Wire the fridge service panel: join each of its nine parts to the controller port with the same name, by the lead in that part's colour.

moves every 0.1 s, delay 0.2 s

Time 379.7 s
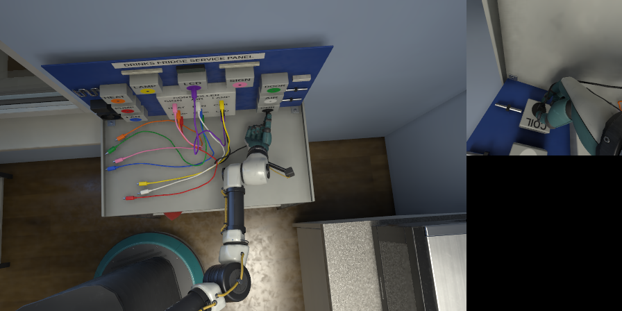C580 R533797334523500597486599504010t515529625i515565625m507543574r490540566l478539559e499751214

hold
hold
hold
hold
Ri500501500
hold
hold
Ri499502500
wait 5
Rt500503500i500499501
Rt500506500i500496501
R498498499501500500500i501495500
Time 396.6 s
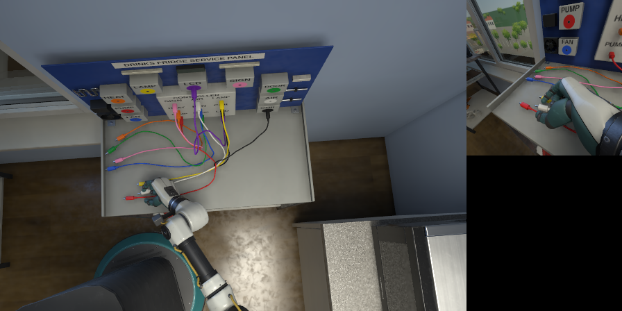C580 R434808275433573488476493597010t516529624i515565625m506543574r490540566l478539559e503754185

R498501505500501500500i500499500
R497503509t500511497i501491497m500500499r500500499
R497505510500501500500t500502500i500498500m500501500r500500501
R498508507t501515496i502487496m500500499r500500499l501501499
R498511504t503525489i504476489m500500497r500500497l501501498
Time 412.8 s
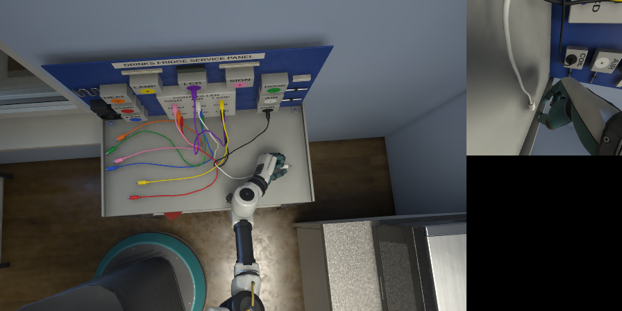C580 R546809298578562510487499599010t515529624i515564625m507544574r490540566l479539560e508748195

R499513499
R499513499
R499510500
R498506500
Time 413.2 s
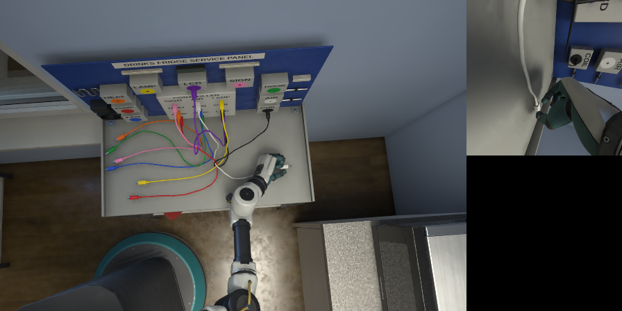C580 R546813298578562509488500599010t515529624i515564625m507544574r490540566l479539560e505751196

hold
hold
hold
R499501500500500500500t501504500i501496500
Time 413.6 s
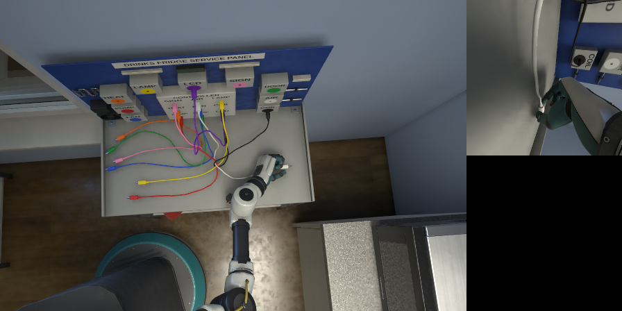C580 R546815298578561509488500599010t515529624i515564625m507544574r490540566l479539560e503753196

hold
R499502499i501496500
R500501499t501504500i501495500
R500497498499500500500i501494500
R500491498498499499500t500503501i501493500
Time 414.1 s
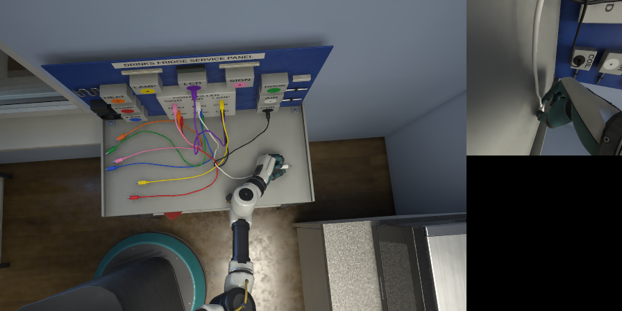C580 R546815298579561510488500599006t515532624i515563626m507544574r490540566l479539560e502753197

R499485499495497495500t500501500
R498479501493494492500t501509497i502491496r500501499l500500499
R498475501489492488500t502519492i503482492m500500497r500500497l500500497
R498471502487490486500t503526489i504476488
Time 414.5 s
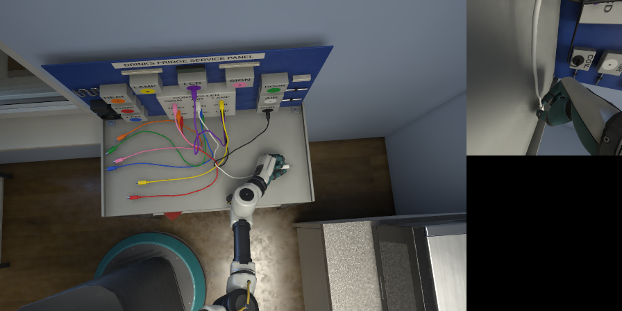C580 R546813298579561510487501599003t515533625i516559626m507544574r490540566l479539560e505751196

R497469503485488484500i504477489m500500497r500500497l501500497
R496469504484488484500i504476489m500500497r500500497l501501498
R494470506484487483500m500500497r500500497l501501498
R493472507484487484500m500500497r500500497l500500498
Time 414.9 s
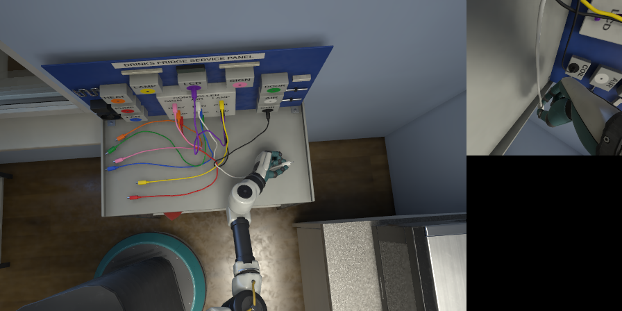C580 R546802298588546512475522594000t515535624i517557625m507544571r490540563l479539557e510744196

R492474508483486484500
R492474510483486484500m500500497r500501497l500500498
R492476513484485484500
R493477515484485485500
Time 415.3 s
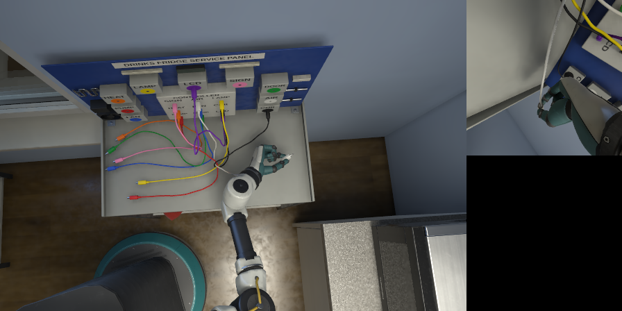C580 R544790301593529520467549581000t515536623i518557625m507544567r491540560l479540554e514738198

R494480516484484486500t505523491m500500497r499501498l500501498
R494480518484483487500
R494482519485482487500
R495484520485482488500m500501499r500502499l500501499
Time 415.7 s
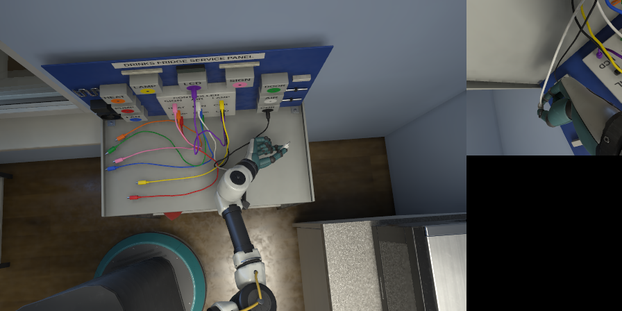C580 R541782308592516535465572560000t515536623i518557625m507544565r490541557l479540552e514736202

R494486520485481488500
R493487520485480489500
R492489518485480489500
R491491517486480489500
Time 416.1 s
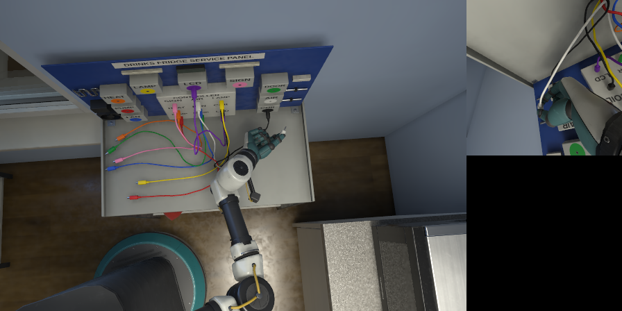C580 R539775316583510554466588535000t515536624i518557625m507545562r490543556l478542551e513736206

R491494515487482490500
R491496512489484492500
R492497509490486493500
R493498507493489495500t506524490
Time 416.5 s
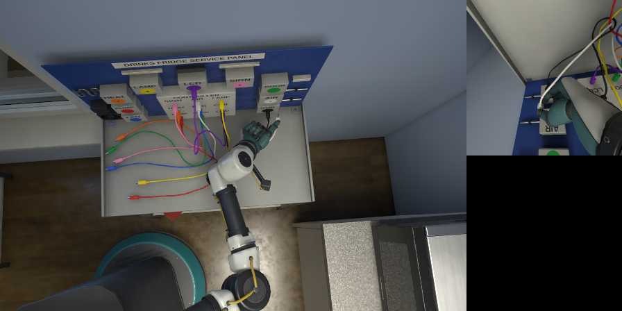C580 R536773324568512572474596509000t515536624i518557625m507545562r490543556l478542551e510738211

R496498507496494497500t503524490i503474488
R498498508
R499498506
R498499503
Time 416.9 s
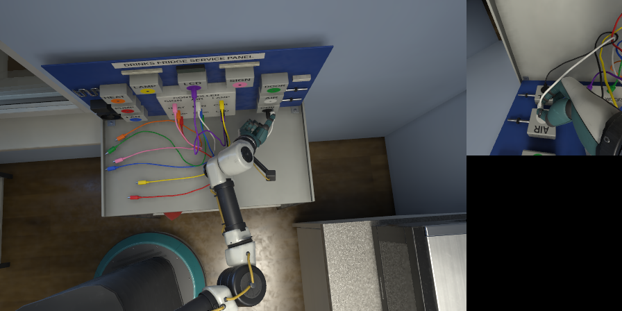C580 R533772328557515581480598496000t516536624i518557626m507545562r490543556l478542551e508740214

R499498501
hold
hold
hold
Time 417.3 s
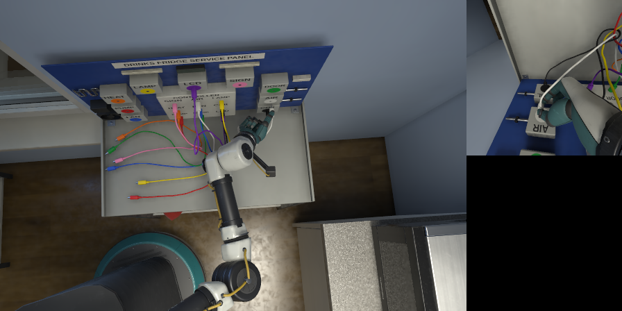C580 R533772330557515581481598495000t515536624i516557626m507545562r490543556l478542551e505743216

hold
R498497501499498500500
R498497503498495499500
R499497503
R499498503499498500500
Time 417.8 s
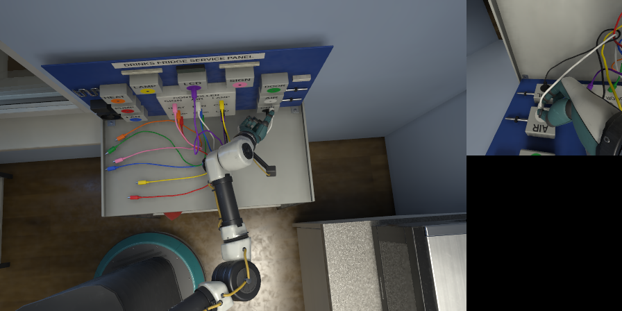C580 R533772331556516582481598494000t515536624i516557626m507545562r490543556l478542551e505743216

R499498503
R499498503
R499498503
R498498503
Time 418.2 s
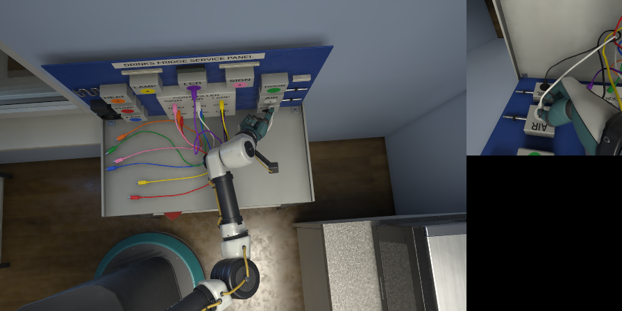C580 R533772332553517583481598492000t515536624i516557626m507545562r490543556l478542551e504743217

R498498503
hold
R499498502
hold
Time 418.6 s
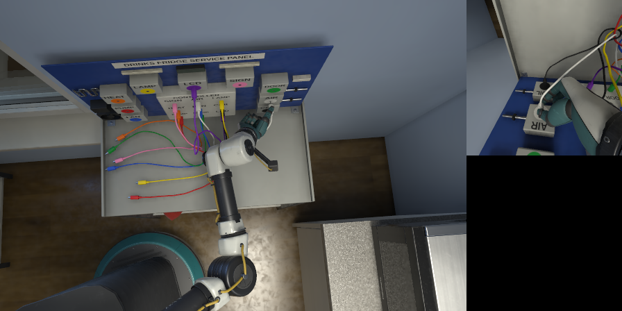C580 R532772333553517583481598492000t515536624i516557626m507545562r490543556l478542551e503744219

hold
hold
R499499502t504532484i506466481
R499498503t505534483i507464480
R499498504i507464479
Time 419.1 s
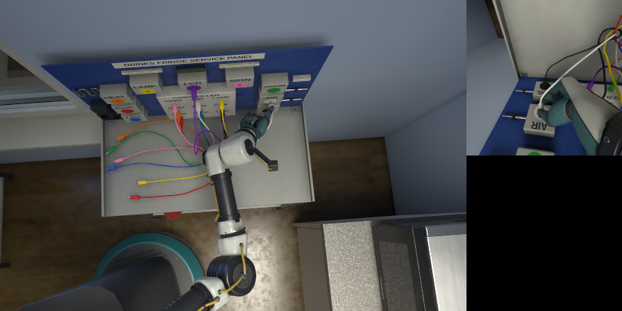C580 R532772333554517583481598492000t515536624i516557626m507545562r490543556l478542551e502744219

R499498505499500500500t505534483
R498497505497499500500
R498496505496499500500
R499497505496499500500
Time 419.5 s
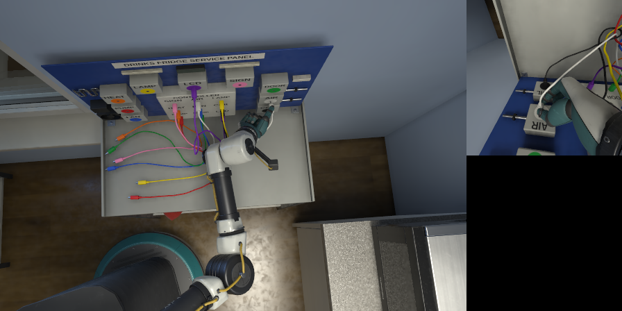C580 R533772334554518582481598491000t515536623i516557626m507545562r490543556l478542551e501745220

R499497505496499499500
R499496505
hold
R499497505500499500500
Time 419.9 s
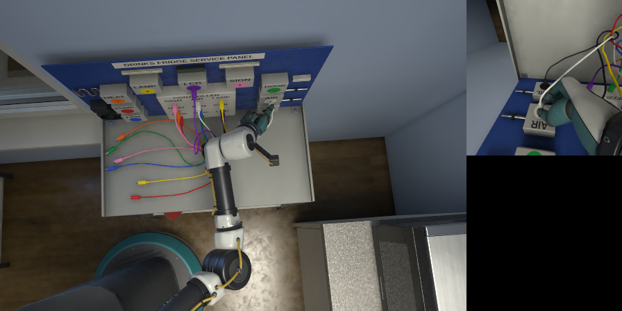C580 R533772335553522582482597485000t516536623i516557626m507545562r490543556l478542551e499745223

hold
R499497505500500500500
hold
hold
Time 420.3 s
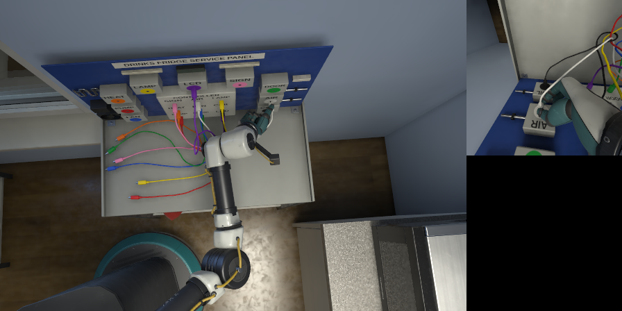C580 R533772335552523582482597484000t516536623i516557626m507545562r490543556l478542551e499745224

hold
R499498506t505538479i509460475
R498498507
R498498508i509459474
R498498509501499500500
